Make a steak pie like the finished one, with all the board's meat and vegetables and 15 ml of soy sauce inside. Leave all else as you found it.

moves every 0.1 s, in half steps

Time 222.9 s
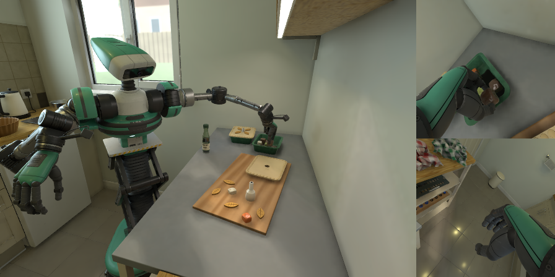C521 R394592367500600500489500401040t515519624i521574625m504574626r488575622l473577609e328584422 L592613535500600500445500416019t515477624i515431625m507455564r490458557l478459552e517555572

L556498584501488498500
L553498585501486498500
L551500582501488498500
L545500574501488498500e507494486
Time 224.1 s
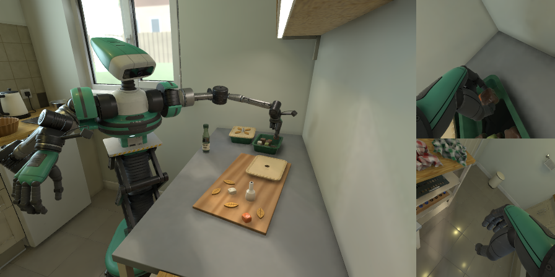C521 R394592367500600500489500401040t515519624i521574625m504574626r488575622l473577609e328584422 L608616561500600500457501410019t515477624i515431625m507455564r490458557l478459552e518554569

L500554500
L500552500
L500540500
L498528499t501495499i501505499
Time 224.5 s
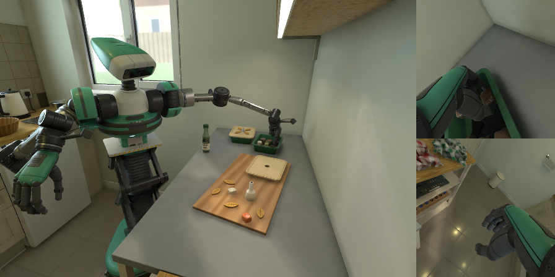C521 R394592367500600500489500401040t515519624i521574625m504574626r488575622l473577609e328584422 L608626560500600500457501410019t515477624i515431625m507455564r490458557l478459552e519556566

Lt500498500i500502500
L500502500t500501500i500499500
Lt500502500i500499500
Lt500502500i500498500
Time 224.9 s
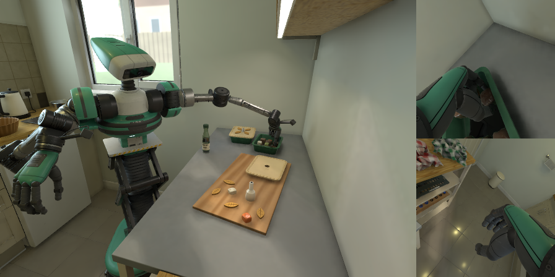C521 R394592367500600500489500401040t515519624i521574625m504574626r488575622l473577609e328584422 L608627560500600500457501410022t515479624i515429626m507455564r490458557l478459552e519556565

Lt500502500i500498500
Lt500503500i500497500
Lt500502500i500497500m500501502r500500502l500500502
Lm500501505r500502503l500501504
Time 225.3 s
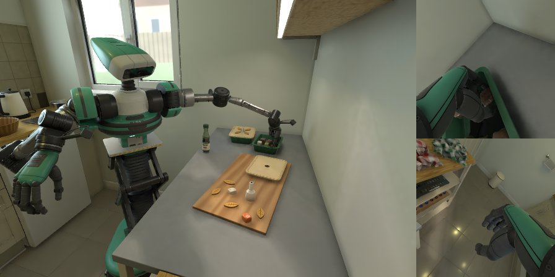C521 R394592367500600500489500401040t515519624i521574625m504574626r488575622l473577609e328584422 L608627560500600500457501410025t515481624i515426626m507456565r490458558l478459553e519556565

Lm500500506r500501506
Lm500500506l501502504
Lm499500505r500500504
Ll501501503
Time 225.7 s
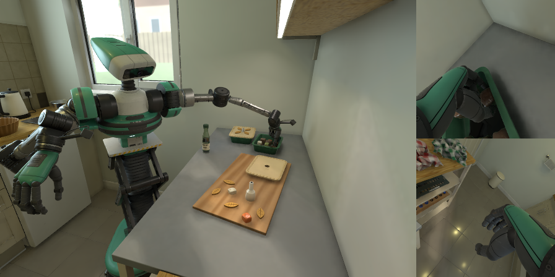C521 R394592367500600500489500401040t515519624i521574625m504574626r488575622l473577609e328584422 L608627560500600500457501410026t515481624i515425626m506456573r490460564l479461558e519556565

Lr500500502
Lm500500501
L500496500r500500501
L500476500
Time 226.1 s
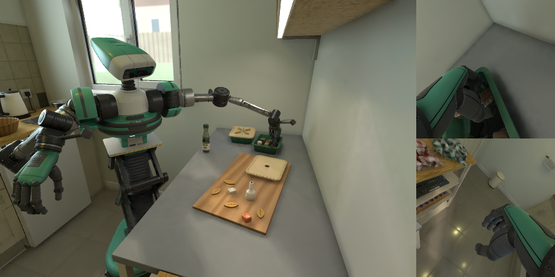C521 R394592367500600500489500401040t515519624i521574625m504574626r488575622l473577609e328584422 L608626560500600500457501410026t515481624i515425626m506457574r490460566l479461559e519556565

L498454499
L493444492
L486446479500504500500t500501500i500499500
L470466453500510500500
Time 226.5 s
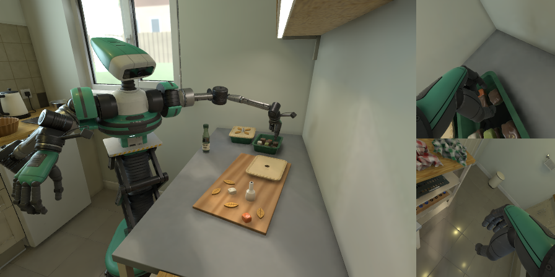C521 R394592367500600500489500401040t515519624i521574625m504574626r488575622l473577609e328584422 L606615557501600500455500411026t515482624i515424626m506457574r490460566l479461559e518555570

L453490429499514502500
L444500416499514502500
L443500413500514500500
L443502413500516500500
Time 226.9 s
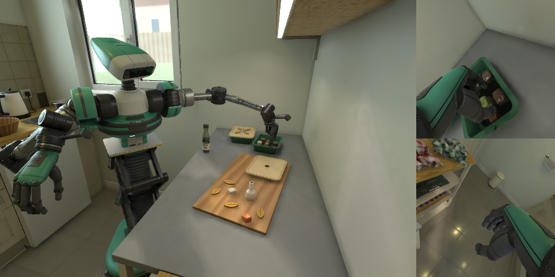C521 R394592367500600500489500401040t515519624i521574625m504574626r488575622l473577609e328584422 L594615539501600500445501416027t515482624i515424626m506457574r490460566l479461559e516555573

L443502413501516503500
L441502412501516503500
L441502412499516502500
L442500415499516502500
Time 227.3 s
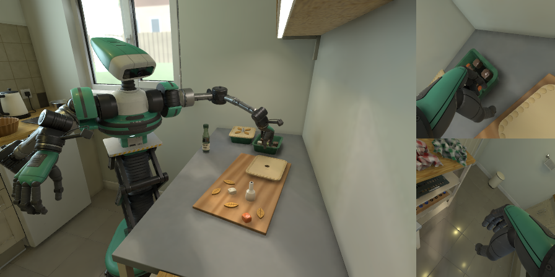C521 R394592367500600500489500401040t515519624i521574625m504574626r488575622l473577609e328584422 L582615520501600500435501424027t515482624i515424626m506457574r490460566l479461559e517555571

L442500415499516502500
L442500415499516502500e514486464
L445500414499516502500e513480457
L445498414499516502500
